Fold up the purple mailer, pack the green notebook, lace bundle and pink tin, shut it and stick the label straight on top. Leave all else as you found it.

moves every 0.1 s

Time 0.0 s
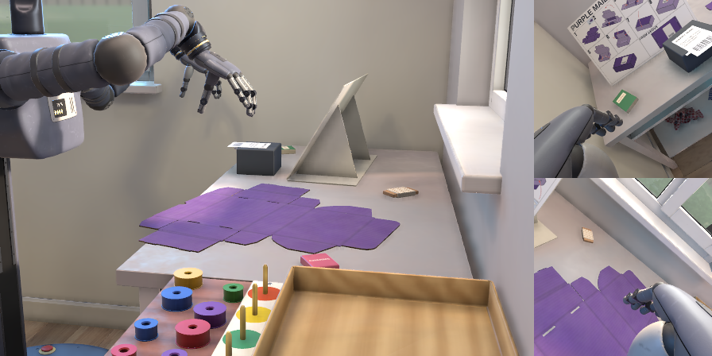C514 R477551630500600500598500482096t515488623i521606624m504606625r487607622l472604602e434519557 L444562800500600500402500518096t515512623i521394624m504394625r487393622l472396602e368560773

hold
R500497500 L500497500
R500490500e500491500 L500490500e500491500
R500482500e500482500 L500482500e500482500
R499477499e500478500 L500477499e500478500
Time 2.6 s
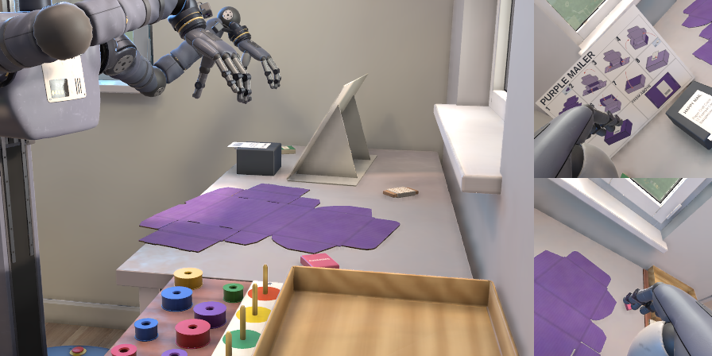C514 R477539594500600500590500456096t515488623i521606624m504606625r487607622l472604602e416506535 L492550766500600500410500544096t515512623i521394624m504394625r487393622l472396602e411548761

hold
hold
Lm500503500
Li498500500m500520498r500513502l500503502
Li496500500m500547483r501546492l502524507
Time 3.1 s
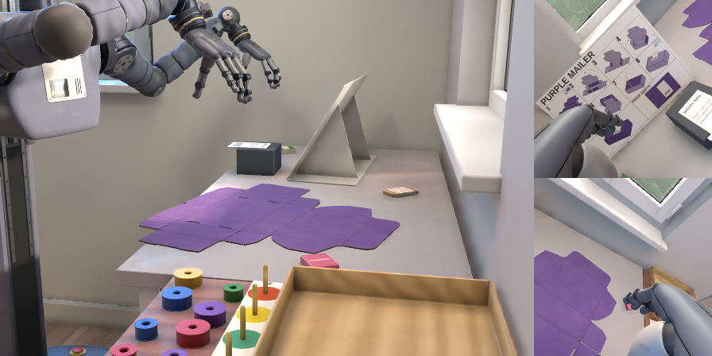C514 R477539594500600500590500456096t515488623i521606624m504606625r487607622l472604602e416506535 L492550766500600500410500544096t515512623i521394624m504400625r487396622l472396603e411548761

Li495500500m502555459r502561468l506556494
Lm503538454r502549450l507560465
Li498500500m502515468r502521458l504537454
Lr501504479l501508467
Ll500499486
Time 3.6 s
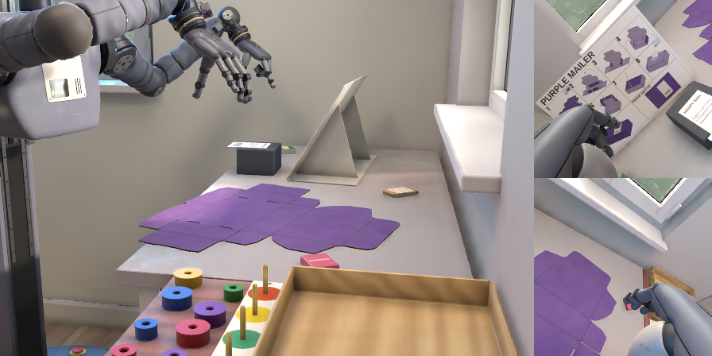C514 R477539593500600500590500456096t515488623i521606624m504606625r487607622l472604602e416506535 L492550765500600500410500544071t515512623i516395624m506456576r490461571l478462565e411548761

Lm500500499r500499495l501499494
Rm500497500
Ri498500500m500480498r500487501l500497502 Lr500500498l500500499
Ri496500500m500453483r500460494l502476507 Lr500500499
Ri495500500m502445459r502439468l506444494
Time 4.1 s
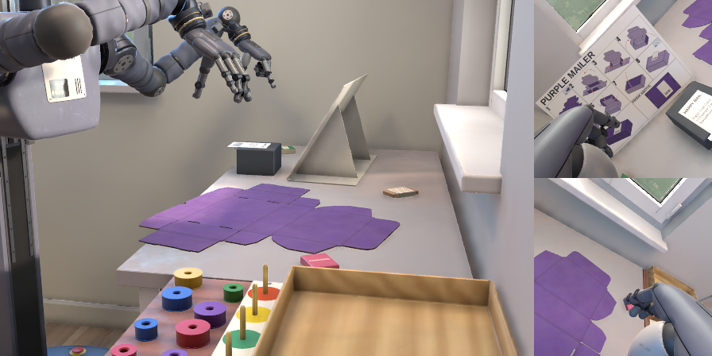C514 R477539593500600500590500456090t515488623i519606624m504582622r487589622l472597606e416506535 L492550765500600500410500544072t515512623i515394624m506456575r490460567l479461560e411548761

Rm503462454r503450451l507440465
Ri498500500m502485468r502476457l504463454
Rr501495479l501492467
Rl500501486
Rt500501500i500498500m500500499r500501494l501501494 Lt500498500i500501500
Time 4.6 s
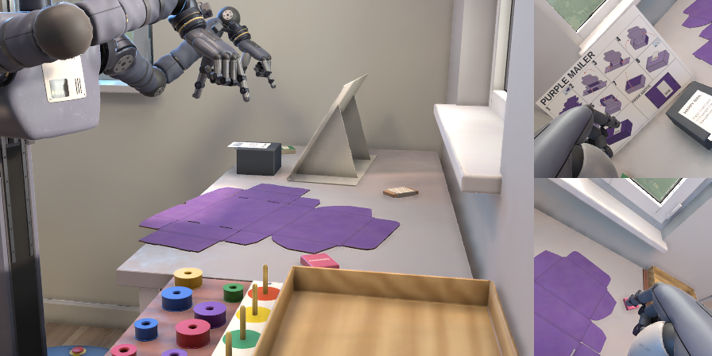C514 R477539593500600500590500456071t515488623i515605624m506543575r490539571l478539563e416506535 L492550765500600500410500544072t515512623i515394624m506456575r490460567l478461560e411548761

R502500504508502501500t500505501i500495501m500500499r500501495 L498507488500506500500t500495501i500505501m500500499r500500499
R505500509520506503500t500513503i500488503m500500497 L496516471499513500500t500496501i500504501
R508501511526508505500t500510503i500491503m500500498l500500499 L495521461499518500500
R508502512527508505500t500504501i500496501m500500499 L494522459499519500500t500497501i500502501
R508502513527507504500t500498499i500503499m500500502l500500501 L494522460498519499500m500500501
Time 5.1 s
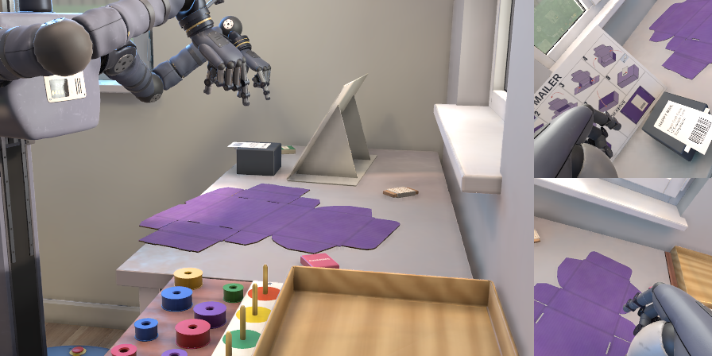C514 R480539600495594534584522451055t515499626i516595627m506543573r490540566l479539559e416514533 L490558751500600499424500564064t515507624i515399625m506456574r490460566l478461560e409553759

R507502514528507504500t500495498i500506498l500500501 L494522460498519499500t500498500i500503500e495508497
R507502514528508505500t500499499i500504498 L494522460498519500500t500495501i500506501m500500501
R507503513527508505500t500503499 L495521460498518500500t500501500i499500500
R507504513527508504500 L495520460499518500500t500496500i500503500
R507504514527508504500t499505500i499502498 L495519461499519500500t500498499i500503499
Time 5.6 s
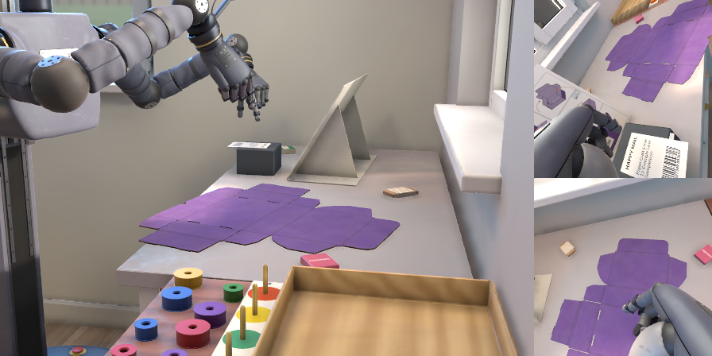C514 R484539609497563577574554459054t516499624i516593627m506543574r490540566l479539560e414530531 L487570728499600497451502587059t515504625i515403626m506457575r490460566l478461560e408557758

R506504515527508505500i499503499 L495518461498519499500
R506504515527508505500t500514501i500495501m500500498r500500498l500500499 L495517461498518499500t500497500i500504500
R506504516527507504500t500503500i500505498m500500499r500500499l501500500 L496517461498518500500t500495500i500505498e511495501
R506504516527507504500t500502497i500500498m500500501r500500501 L495518461499519500500t500495499i500505496
R506504517528508505500t500499494m500500501r500500501 L495520460499518499500t500496497i500504494
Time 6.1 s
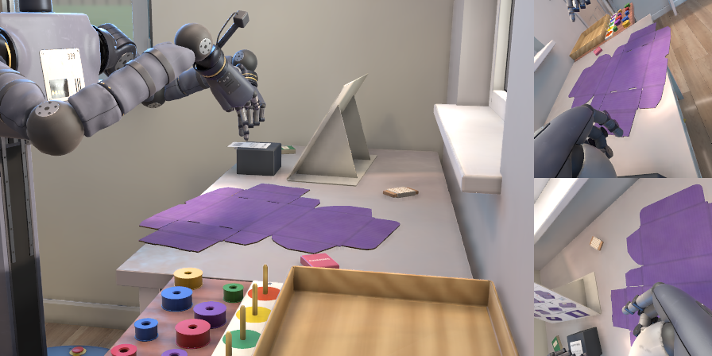C514 R488540619506517598563576483046t515506624i515592627m506543574r490540566l479539559e410549533 L484580706499600495485504599047t515497624i515412623m506457575r490460566l478461560e414556757

R505505517528508505500t500502493i500498497 L495521459498518499500t500495493i500503493
R505505517527508504500t500502494i500494490 L495523459498519500500t500496493i500503494
R506504518527508504500t500506497i500494497 L496525458498519500500t500497494i500503494
R506504518526508504500t500501497i500503501e489537526 L496525459498517499500t500495495i500502500m500500499
R505504518525507504500t500502495i500498494e489535528 L496523462498516499500t500490498i500509499m500500498r500500499l501500499
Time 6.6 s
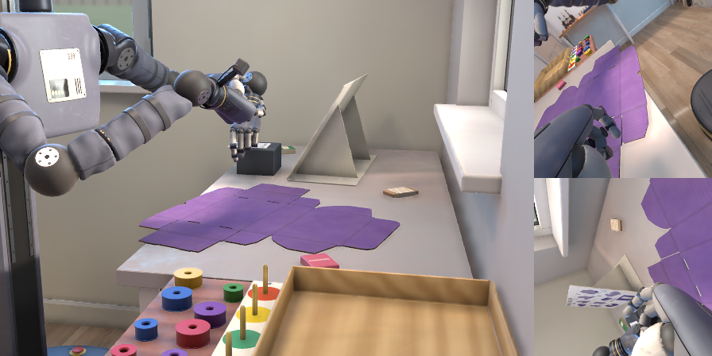C514 R492540628522467592556581516038t515512616i515586622m506543574r490540566l479539560e404569543 L481593683497600494520507598038t516490615i516417615m506456575r490460566l478461560e428550756

R504503517524507504500t500503492i500497492e489531529 L496522464498516499500t500495493i500504494m500500499r500500501l501500500
R504503517524507505500 L496523463499516500500t500495500i500505499r500500499l500500499
R504503516521506504500i500497492e491521526 L497521466499514500500t499505499i499495499m500500501r500500501l500500501
R503502509512504502500t500503500i500495498e495510513 L498511480499508499500t500500499i500499499
Rt500500499i500499499 Lt501491497i502510495m500500498r500500498l500500499
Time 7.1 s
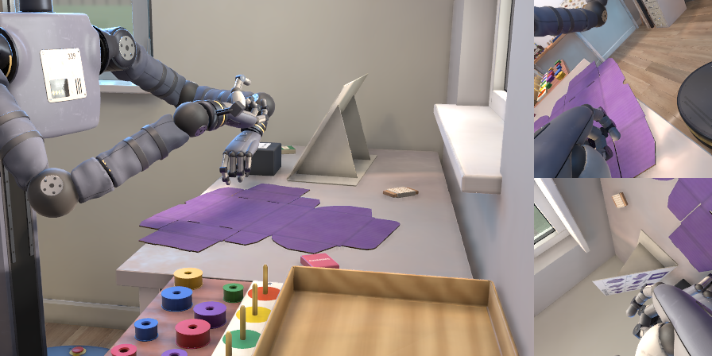C514 R495540635534438570554575540031t515515608i515580611m506543574r490540566l479539560e399582556 L480604666496600493545508589032t515486612i515421612m506457574r490460566l479461560e441558745

Ri500500499 Lt500499497i500500498m500500501r500499500l501500500
Ri501500496 Lt500495498i500505499m500500499r500500499l500500499
Lt500505498i499494499m500500501r500500501l500500501
hold
R499499500 Lt500504499
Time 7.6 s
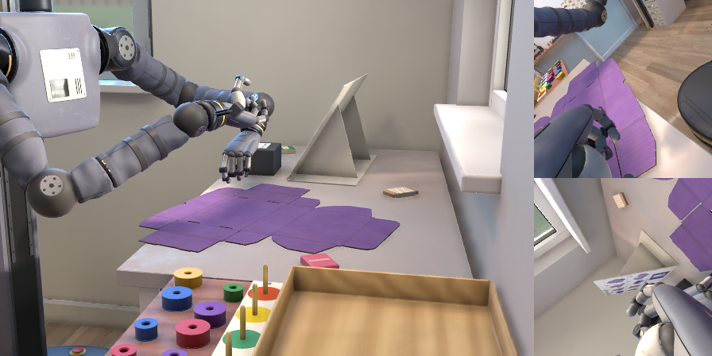C514 R495540635534438570554575540031t515515607i516579608m506543574r490540566l479539560e399582556 L479604666496600493545508589028t516483608i516423609m506457574r490460566l479461560e440558746

R499497500503500500500
R499493501506500500500e501500500
R499489501509500501500e502499499
R499485500513500502500e501499500
R499482499516500503500e501499502
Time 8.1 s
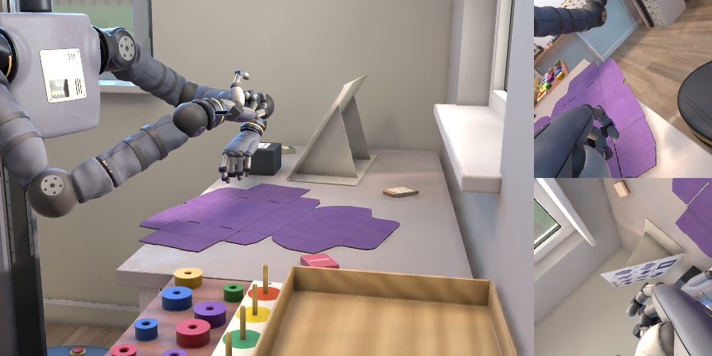C514 R494535635536429561552569550031t515515607i516579608m506543574r490540566l479539560e400582557 L479604666496600493545508589031t516485608i516421608m506457574r490460566l478461560e440558746

R499480498519500504500e501499502
R501481495522501505500e501500502
R503483492525503507500e501500502
R506487489527503510500e501500503
R509493486527504514500e501500503
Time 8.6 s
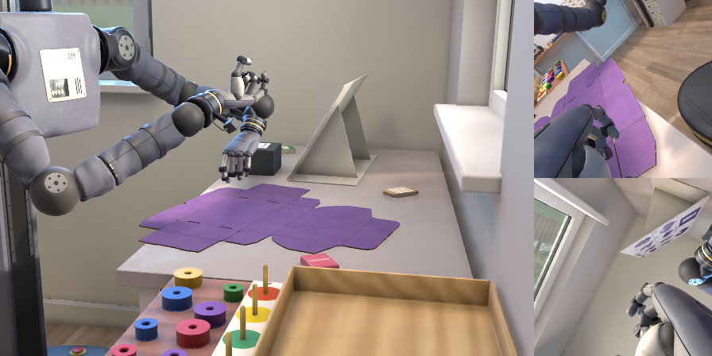C514 R496525630547415525547548574031t515515607i516579608m506543574r490540566l479539560e400581557 L479604666496600493545508589031t516485608i516421608m506457574r490460566l478461560e440558746

R512501484528505517500e501501503
R514511483528506520500e502501503
R515522483527507524500e501500502
R515535483526508528500e500500502 L500500500
R512547483524509531500
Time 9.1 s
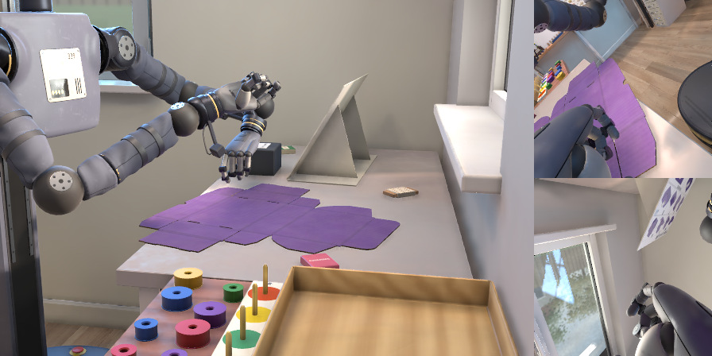C514 R505535619578442478543524587031t515515607i516579608m506543574r490540566l479539560e401581559 L479604666496600493545508589031t516485608i516421608m506457574r490460566l478461560e440558746

R507558485522509533500
R501564486520508535500
R494567489519507537500e499500495
R488565491518507537500e500498493
R485558492519507535500e500497494
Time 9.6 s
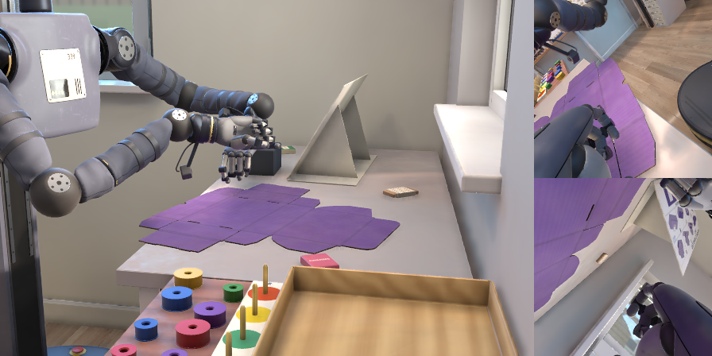C514 R505573611588513455542519589031t515515607i516579608m506543574r490540566l479539560e400582558 L479604666496600493545508589031t516485608i516421608m506457574r490460566l478461560e440558746

R483548493522507532500e501496494
R482538494523508530500e502496493
R482530495523509528500e503495493
R483523497522509526500e502494493
R483516499521508523500e502494494
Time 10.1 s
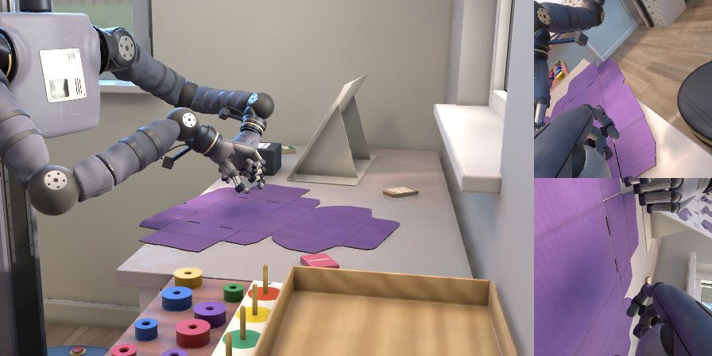C514 R495594609561569461547508588031t515515607i516579608m506543574r490540566l479539560e400580554 L479604666496600493545508589031t516485608i516421608m506457574r490460566l478461560e440558746

R482511501518508521500e502495494
R483508502516507520500e502496494
R484505502514506517500e502496495
R486502502511505514500e501497496
R489500502509503512500e502497497
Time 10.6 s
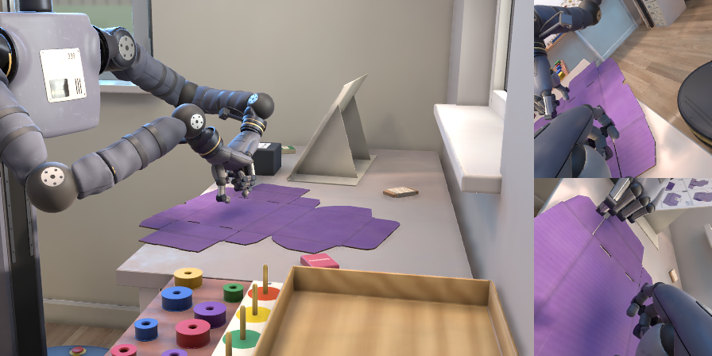C514 R484600610524596483558500582031t515515607i516579608m506543574r490540566l479539560e401578551 L479604666496600493545508589031t516485608i516421608m506457574r490460566l478461560e440558746

R492499502507502509500e502497498
R494499501504502506500e501498499
R497500501502501503500
hold
hold
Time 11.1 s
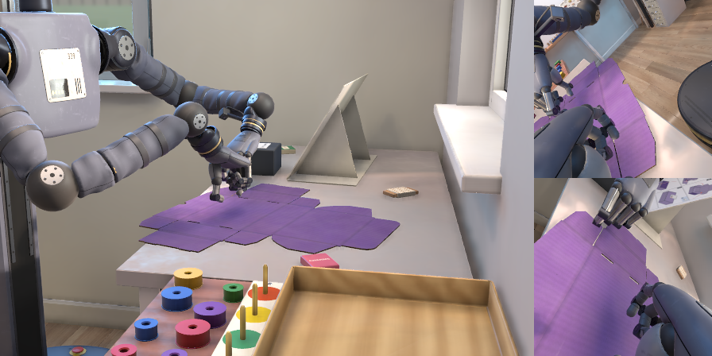C514 R481600611514598490560500580031t515515607i516579608m506543574r490540566l479539560e401577550 L479604666496600493545508589031t516485608i516421608m506457574r490460566l478461560e440558746

hold
R499505500 L500502500
R499510500 L500504501
R500513499 L500506501
R501512499 L500505501
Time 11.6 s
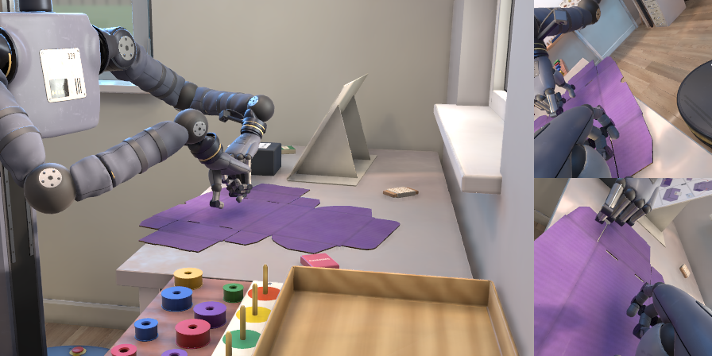C514 R481605611514599490560500580031t515515607i516579608m506543574r490540566l479539560e400578551 L479606667496600493545508589031t516485608i516421608m506457574r490460566l478461560e440558745

R500512500 L500503501
R499512500
R499512500
R500511499500501500500
R500507499
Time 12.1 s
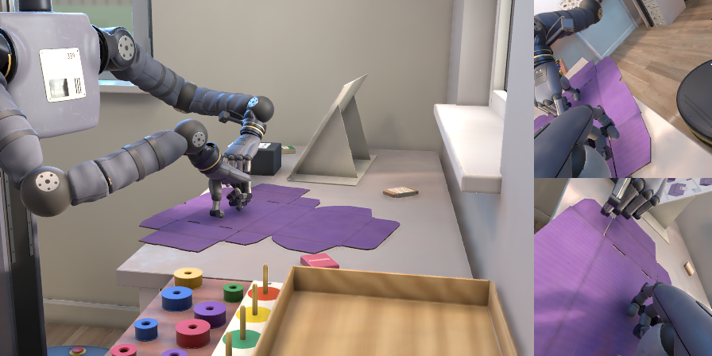C514 R480609611514598490560499580031t515515607i516579607m506543574r490540566l479539560e398580551 L479606667496600493545508589031t516485608i516421608m506457574r490460566l478461560e440558745

R500507499
Ri499500501
Rt501500501i499500502
hold
hold
Rt502500501 L502500499
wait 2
L501501500
hold
Rt502500501i499501502
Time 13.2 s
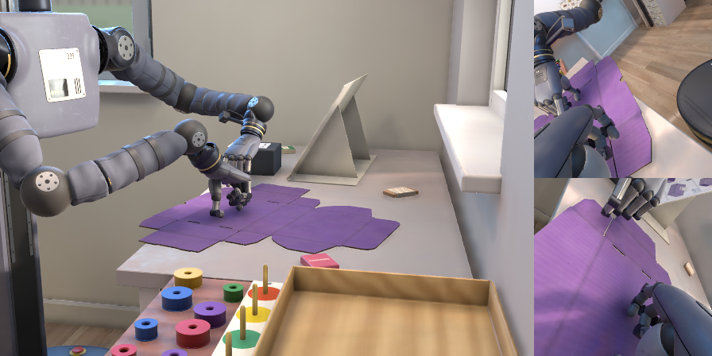C514 R481609612515598490560499580031t515515607i516579608m506543574r490540566l479539560e398580551 L479606667496600493545508589031t516485608i516421608m506457574r490460566l478461560e440559745

R500509499 L501504500
R500511499 L501509499
R500514499 L500510498
R500517499 L500506498
R500518499 L500503497
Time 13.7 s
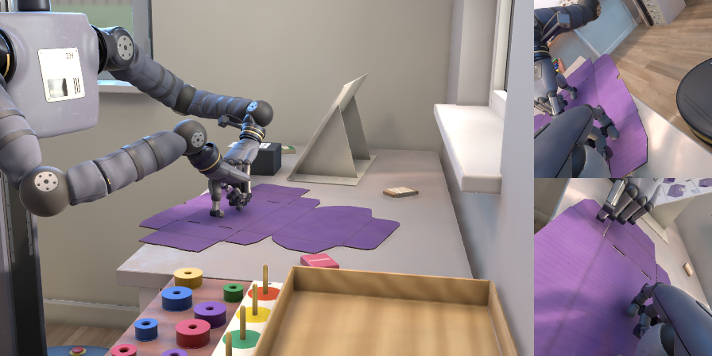C514 R481609612515598490560499580031t515515607i516579608m506543574r490540566l479539560e398580551 L479609666497600493545508589031t516485608i516421608m506457574r490460566l478461560e440560744

Rt503500502i499501503 L500501495
L500501494
L500501494
Ri499502503 L500501496
hold
Lt500499499
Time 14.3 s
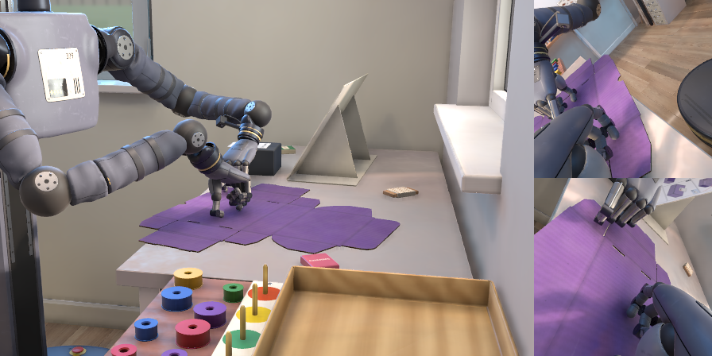C514 R481609612515598490560499580031t515515607i516578608m506543574r490540566l479539560e398580551 L478609664497600493545508589032t516486608i516421608m506457574r490460566l478461560e440561744

hold
Ri499503503 Lt500498499
Rt504500502 L501498498
L500490497
Ri499504503 L499484495t500497499
L498481492t500497498
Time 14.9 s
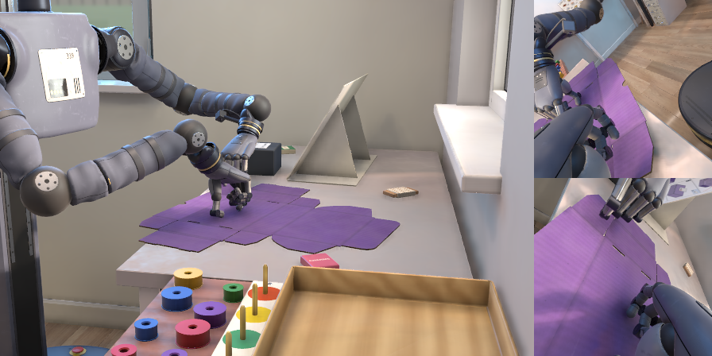C514 R481609612515598490560499580031t515515607i516578608m506543574r490540566l479539560e398580551 L477604663497600493545508589033t516487609i516421608m506457574r490460566l478461560e441560744

L496480489
Rt504501502 L494480485t500496498
Ri499505503 L492482481
L490486477t500496499
L489492475
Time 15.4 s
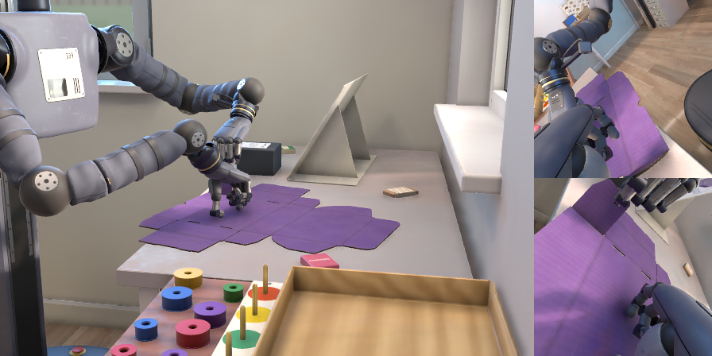C514 R481609612515598490560499580031t515515607i516578608m506543574r490540566l479539560e398580551 L473593655498600493545507589029t516483607i516421608m506457574r490460566l478461560e444559742

L488498473
Ri499505503 L489504474499501502500
Rt505500502 L490509475498500502500t501501501
L491514478497500503500t501503501
L493519481495500504500t501505502
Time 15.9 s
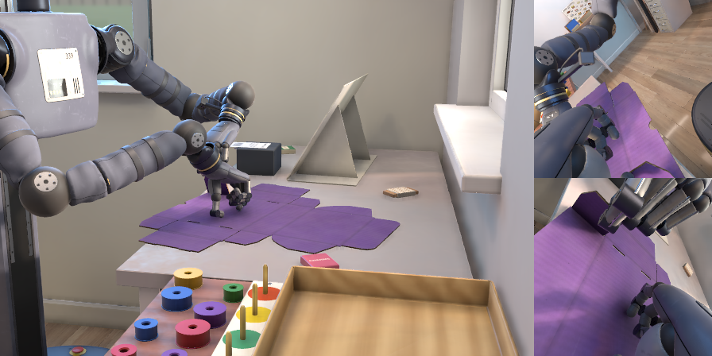C514 R481609612515598490560498580031t515515607i516579608m506543574r490540566l479539560e398580551 L466595641495599490545511589028t516482607i516421608m506457574r490460566l478461560e447566734

L495523485493500504500t500505502
Ri499505503 L497523490493500503500t500503501
L499522494494500503500
L501521496494500504500
L501516497495500503500t500501500
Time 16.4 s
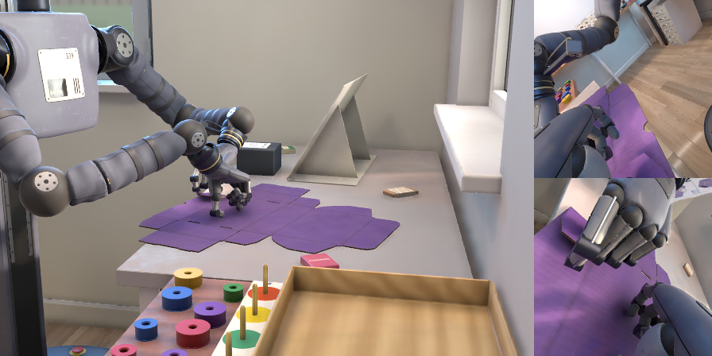C514 R481609612515598490560499580031t515515607i516579608m506543574r490540566l479539560e398580551 L464606637489597479544524587032t516486607i516421608m506457574r490460566l478461560e442573732

L502509499
L503500501501500500500
Ri499506503 L504490503505500498500
Rt506499502 L507481508507500497500
L509481514507500497500t499500500
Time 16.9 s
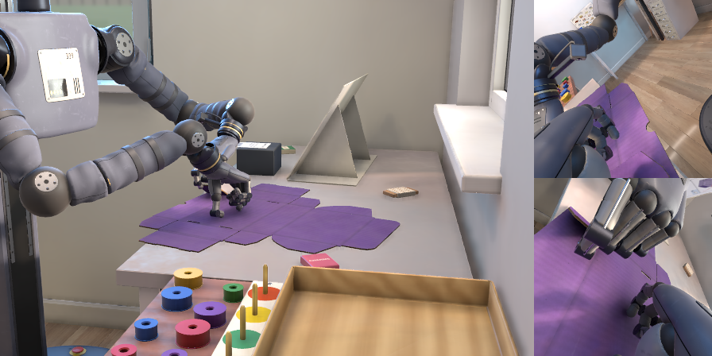C514 R481609612515598490560498580031t516515607i516579608m506543574r490540566l479539560e398580551 L465600639493599485545516588032t516486608i516421608m506457574r490460566l478461560e444571733

L512487518507500497500t499499500
Ri498506503 L513493521506500498500t500499500
L514496522503500499500
L514499523
L512500519501500500500
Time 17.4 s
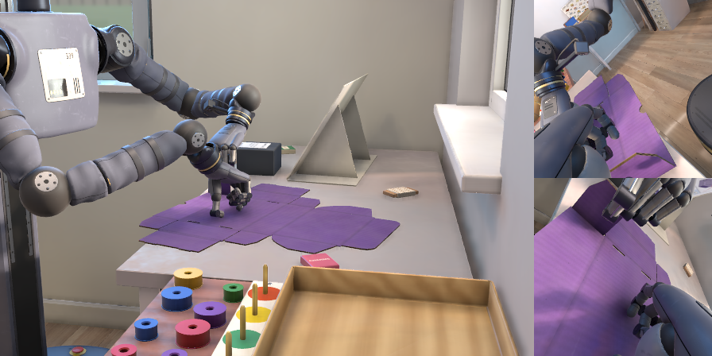C514 R481609612515598490560499580031t516515607i516579608m506543574r490540566l479539560e398580551 L471596651496600492545509589031t516485608i516421608m506457574r490460566l478461560e445563739

L507501509
hold
hold
hold
hold
Rt505499503
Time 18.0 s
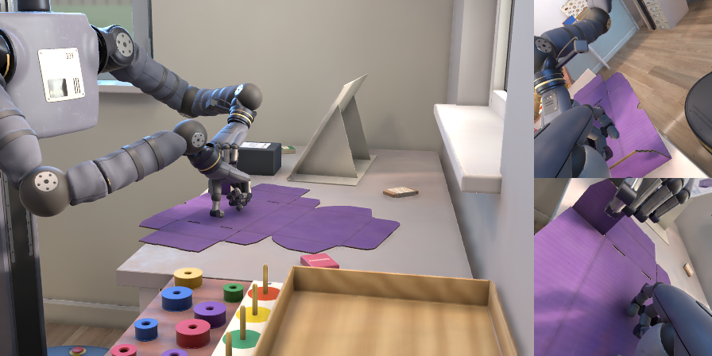C514 R481609612515598490560499580031t516515607i516579608m506543574r490540566l479539560e398580551 L472596653496600493545508589031t516485608i516421608m506457574r490460566l478461560e445561740

Ri498507504 L504503500
hold
L503503500
hold
Rt504499502
L504501499
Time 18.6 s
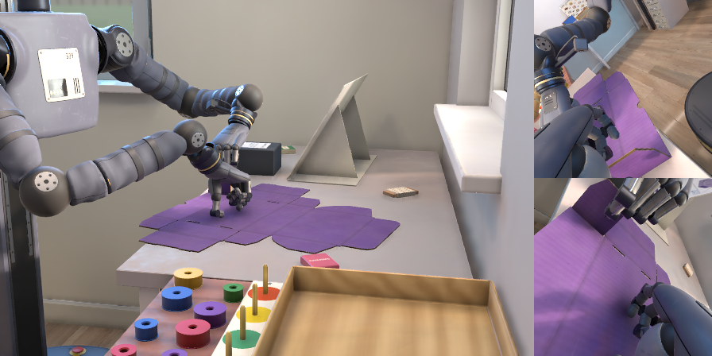C514 R481609612515598490560498580031t516515607i516578608m506543574r490540566l479539560e398580551 L472597653496600493545508589031t516485608i516421608m506457574r490460566l478461560e445562740

L517499495
L533497490
Ri498508503 L541499489
L543503491
Rt503499502 L543507495
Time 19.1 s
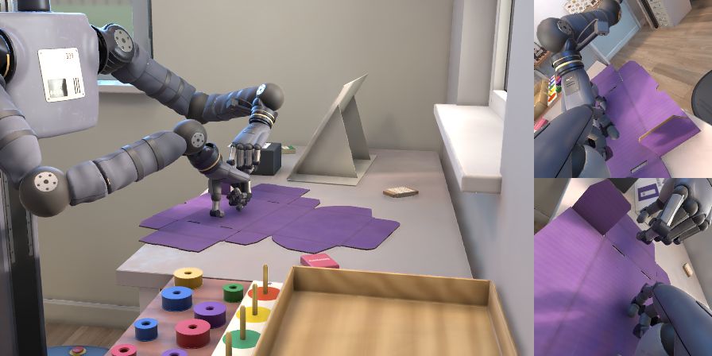C514 R481609612516598491560498580031t516515607i516579608m506543574r490540566l479539560e398580551 L488596648496600493545508589031t516485608i516421608m506457574r490460566l478461560e453565729

L543510497
L543510497
L542511497
L542511497
L541512497
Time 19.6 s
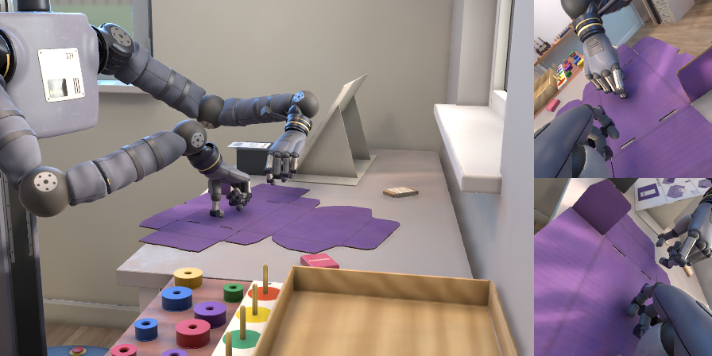C514 R481609612516598491560498580031t515515607i516579608m506543574r490540566l479539560e398580551 L510601647496600493545509589031t516485608i516421608m506457574r490460566l478461560e463565714

L540516495
L535520493
Rt502499502 L523520494
Ri498508503 L511517497
L504510498
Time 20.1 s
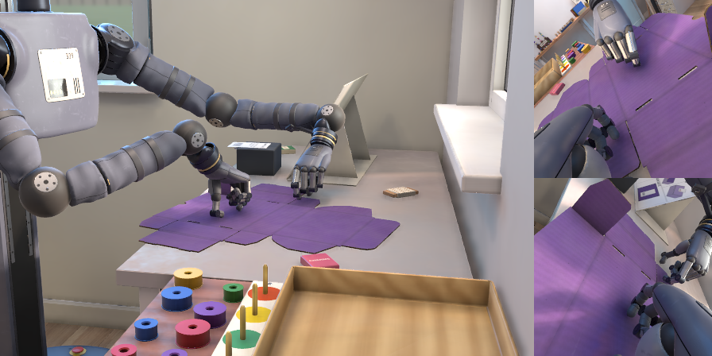C514 R481609612516598491560498580031t515515607i516579608m506543574r490540566l479539560e398580551 L524609644496600493545509589031t516485608i516421608m506457574r490460566l478461560e470562699

L501505498
L500503496
L500503495
Rt502499503 L500503494
L500502495
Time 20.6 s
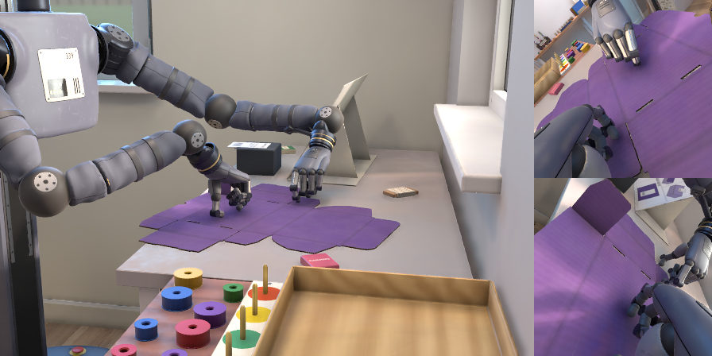C514 R480609612516598491560498580031t515515607i516579608m506543574r490540566l479539560e398580551 L523609642496600493545508589031t516485608i516421608m506457574r490460566l478461560e470563699

L500502497
L501503498t500499500
R500518499499500502500
hold
Ri498509503 L501502498t500498499
L501497498
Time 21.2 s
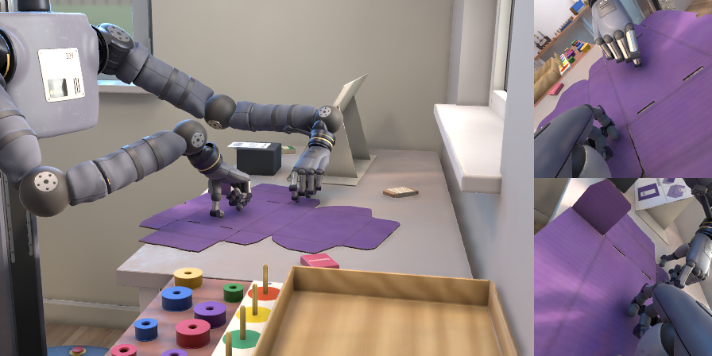C514 R481609612515598490560498580031t515515607i516579608m506543574r490540566l479539560e398580551 L522609641496600493545508589032t516486608i516421608m506457574r490460566l478461560e469563699

L500489497t500497499
L499483494
Rt501499502 L498481491
L496481487
L494481483t500496498
